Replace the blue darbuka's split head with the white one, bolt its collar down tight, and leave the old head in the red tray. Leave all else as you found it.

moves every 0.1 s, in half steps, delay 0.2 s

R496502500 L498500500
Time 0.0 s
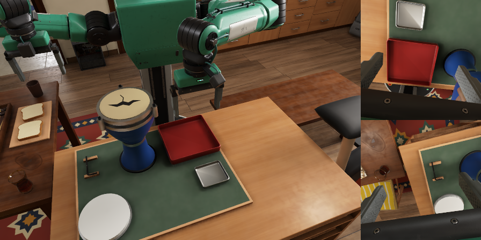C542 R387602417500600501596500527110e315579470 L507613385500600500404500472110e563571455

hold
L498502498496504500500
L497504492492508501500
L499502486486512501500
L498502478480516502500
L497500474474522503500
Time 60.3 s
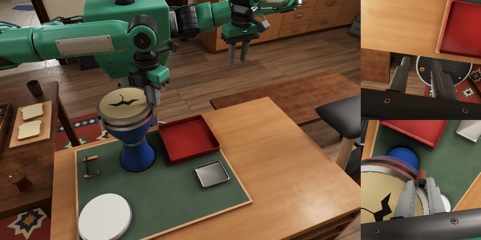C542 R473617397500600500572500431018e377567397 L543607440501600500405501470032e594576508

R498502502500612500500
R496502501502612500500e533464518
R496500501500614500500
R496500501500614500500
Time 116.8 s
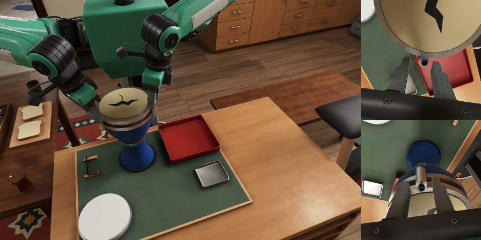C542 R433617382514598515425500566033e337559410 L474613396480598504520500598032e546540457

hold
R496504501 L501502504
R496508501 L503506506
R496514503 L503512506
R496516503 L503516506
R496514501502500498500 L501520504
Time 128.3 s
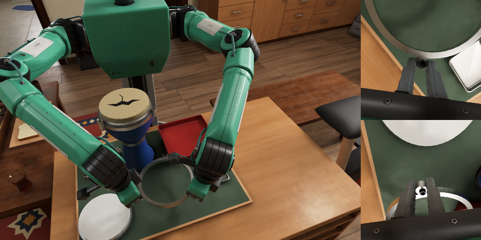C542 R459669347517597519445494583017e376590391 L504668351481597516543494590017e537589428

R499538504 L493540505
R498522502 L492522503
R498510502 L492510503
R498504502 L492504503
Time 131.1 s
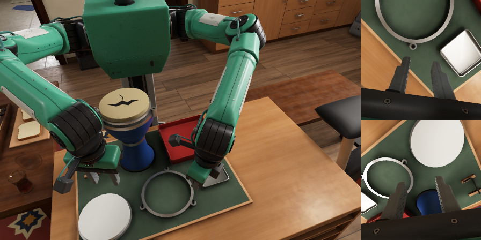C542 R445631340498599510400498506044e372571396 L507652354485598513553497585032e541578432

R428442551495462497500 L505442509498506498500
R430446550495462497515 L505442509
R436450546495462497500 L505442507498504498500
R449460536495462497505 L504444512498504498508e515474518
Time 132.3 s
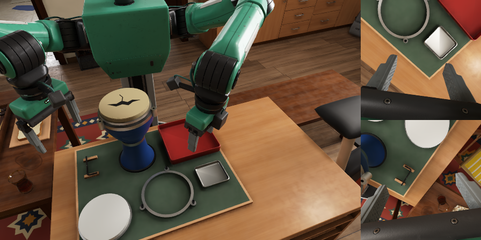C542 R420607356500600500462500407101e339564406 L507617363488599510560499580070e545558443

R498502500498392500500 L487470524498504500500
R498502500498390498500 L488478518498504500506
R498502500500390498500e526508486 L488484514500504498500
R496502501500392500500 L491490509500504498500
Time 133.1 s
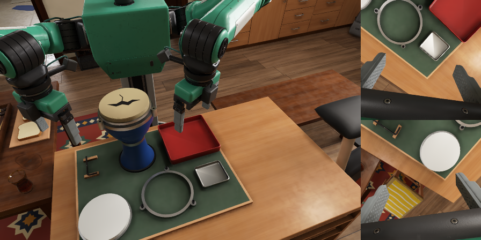C542 R420608357500600500593500464101e338571404 L503607370490599509565500576102e547551448

R498502516498460500500
R499502536496472501500 L491500505
R502502558496476501500 L483500508498502500500
R505502578498478498500 L466502515498504498500
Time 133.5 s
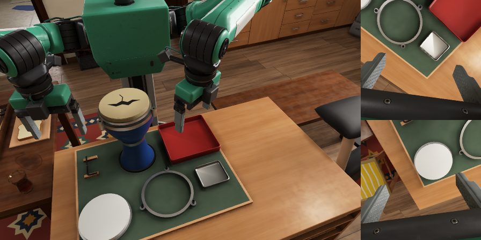C542 R420608357500600500600500508101e338573403 L503607370490599509565500576102e547551448

R507504592498478498500e501488504 L445504524498504498500
R506504598498476498500e503484504 L426504531500504498500
R506504600498476498500 L414504537500504498500
R508504598498478498500 L409506539498504498500
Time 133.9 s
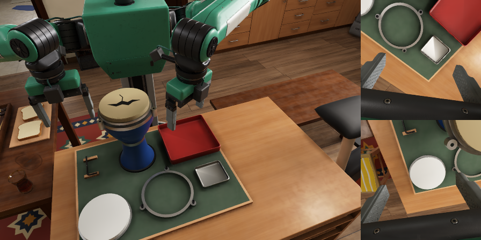C542 R422608370500600497597500526101e333573406 L499607372490599508566500575102e545550448

R514508595498478500500 L411508539498504498500
R522512594500476500500 L418510536500504500500e486488502
R531516589500476498500 L428514533500504500500
R538520579500476498500e557480478 L443518528498504498500
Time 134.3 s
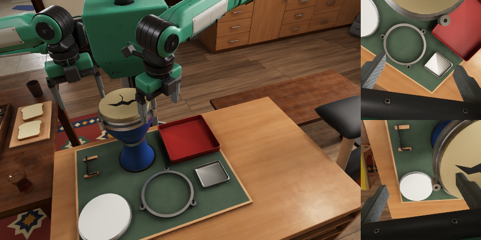C542 R425609393502600495590501544101e330572408 L479608381492599507569500573102e539546447

R540524567500476498500 L457518522498504498500
R536520551498476498500 L470514516500504498500
R525514535497478496500 L479510509500504500500
R511508519500482498500 L487506506498504500500
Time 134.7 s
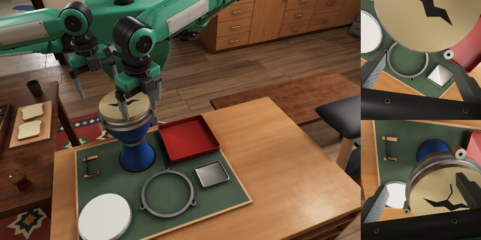C542 R433612410503600494580501559101e336570405 L467612387493600507571500571102e533544446

R501506508 L492504503
hold
R496502503500500498500
hold
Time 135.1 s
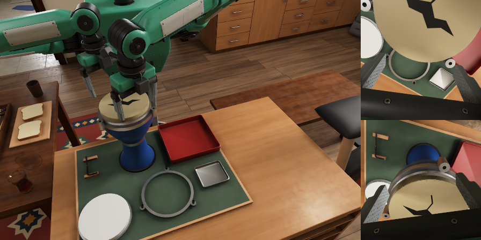C542 R437614415505600494572501569101e339570403 L464613388494600506572500569102e532544445

hold
R498506500 L498506500
R500514498500500500495 L498514500500500498495
R500524498 L498524500
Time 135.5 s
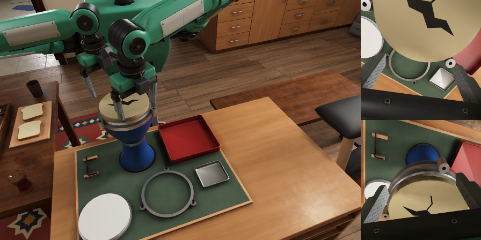C542 R437614415506600494572500569101e339571404 L464613388494600506572500569102e532544445

R498528500500500500497 L496528501502500500495
R496522501 L496524501
R496516501 L498516500
L498508502
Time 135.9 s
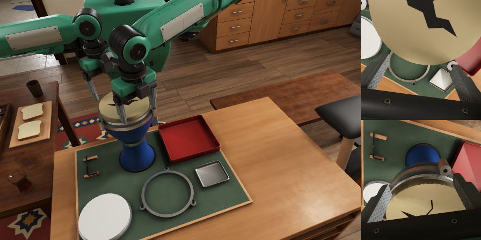C542 R437618415506600494572500569094e339573403 L464617388494600506572500569094e532545444

hold
hold
R498502500500500498486 L498500500500500500486
hold
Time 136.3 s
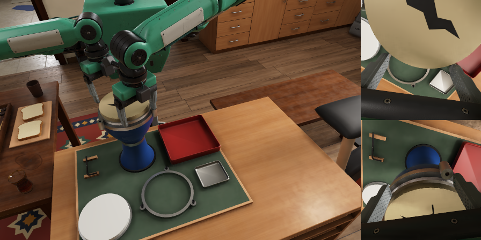C542 R437620414506600494572500569094e339574402 L464619388494600507572500569094e532546443

R496502503
R496500503
hold
R496500501500500500487 L496502501500500500487
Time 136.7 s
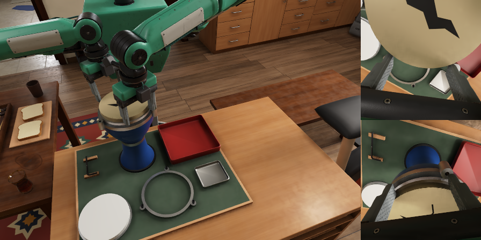C542 R437620414506600494572500569080e339574402 L464619388494600507572500569080e532546443

R496502501
L493502505500500500500
hold
hold
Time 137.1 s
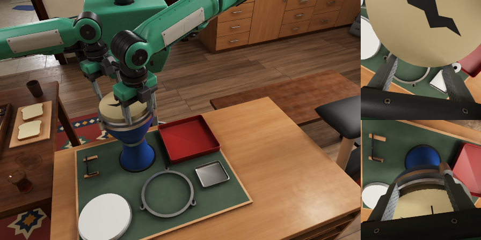C542 R437620415506600494572500569068e339574402 L465619387494600507572500569068e532546443

R500498498 L495498505
R500494498e531482493 L495494505
R500484498 L495484505
R498476498 L493476505
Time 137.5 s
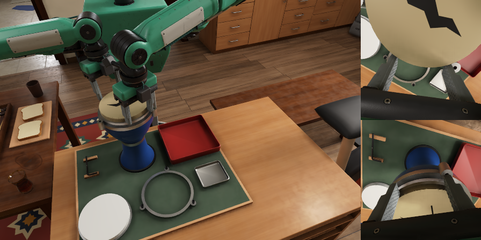C542 R437620415506600494572500569068e339574402 L465619387494600506572500569068e532546443

R498476498 L493474505
R498480498 L493480505
R500488498 L494490503
L494496503
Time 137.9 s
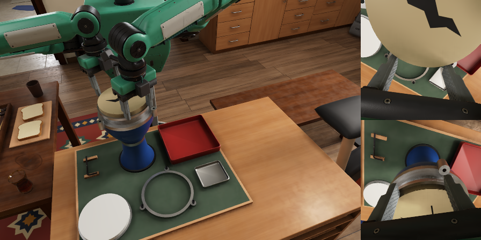C542 R437616415506600494572500569068e339571403 L465615388495600506572500569068e532545445

hold
hold
R508500503498504498500 L501500508500504500500
R522498511498506498500 L512500512500506500500
R546498522498510498500 L531498518502510502500
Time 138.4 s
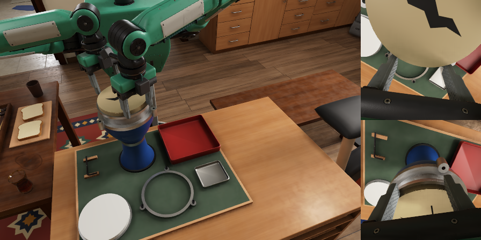C542 R437614415506600494572500569068e339571403 L465613387494600506572500569068e532544445

R565496531495516497500e601458484 L546496524502516502500
R580496537493520495500 L556494526502520500500
R587494540491520493500 L561494530500520500500
R589496542491520493500 L563494531502520500500
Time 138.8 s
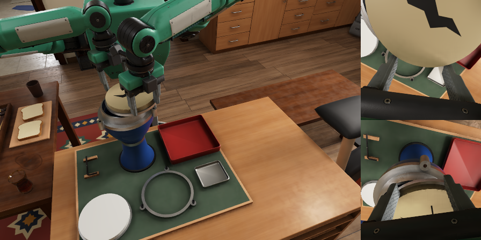C542 R443614418506600493576500565067e349566401 L470613389495600506576500565068e538544448

R591498542491520493500e638456506 L565496533502520500500e578512549
R593502541493520493500e640458516 L567500533502520500500e576514552
R593502541491520493500 L568502535502520500500
R593504541491518495500 L568502535502520500500
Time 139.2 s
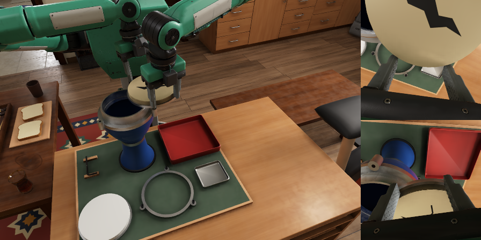C542 R464613428508599486585501552067e370558401 L486611395496600507585500552067e550545455

R593506539491518495500 L567504533500518500500
R584514534491516495500 L563512531500516500500
R571526530491514493500 L553524529502516500500
R547550519491512495500 L533548520502512500500
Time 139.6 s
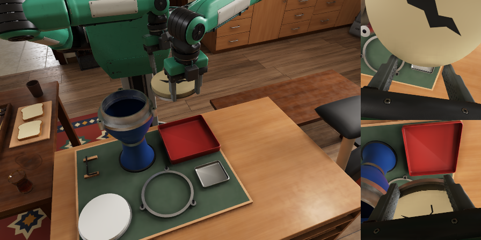C542 R484613436508598479592501540067e394552406 L501612402497600507592500540067e562548464

R523572509491508495500e578516519 L514574512e539538517
R506592501e560530508 L501594506502504500500e529540502
R495604497e552542499 L492604503
R489610495 L488610502
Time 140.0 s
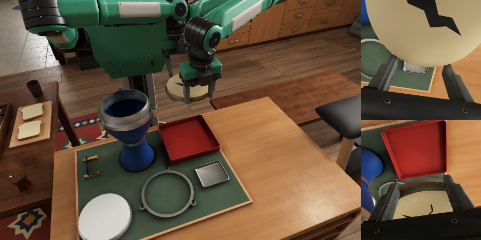C542 R496623441509596473595501532067e408552410 L509621405497600508594500533067e569554467

R489610493 L488610502
R489608495 L488610502
R489606495 L488608502
R489600495 L488600502e510550482
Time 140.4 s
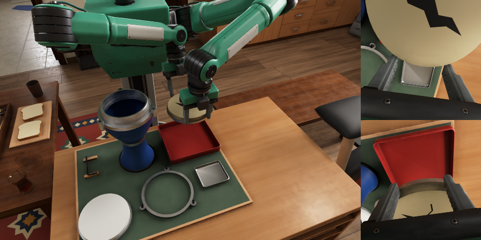C542 R495645441509596473595500532067e413561407 L508643405497600508595500532067e570562461

R491588495 L490588503e506542485
R493564495 L492566503
R493542497 L492542503
R495520497 L495520505
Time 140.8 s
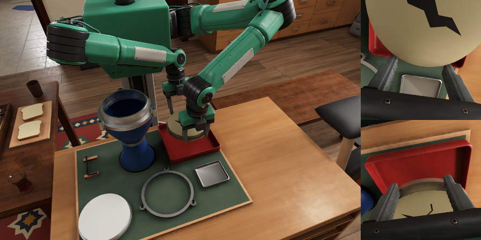C542 R493663440509596473595500532067e418571405 L507662404497600508595500532067e568571455

hold
hold
hold
R497510494 L496512501
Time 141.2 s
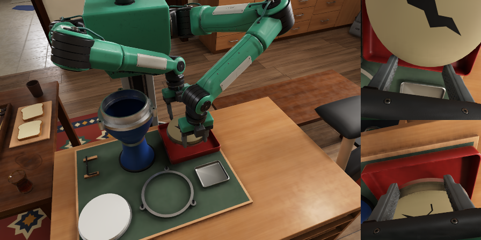C542 R493671440510596473595500532067e420574405 L506669404497600508595500532067e567573453

R499520492 L496522501
R499536492 L498536500
R497546494 L496546503
R497544496 L497546505
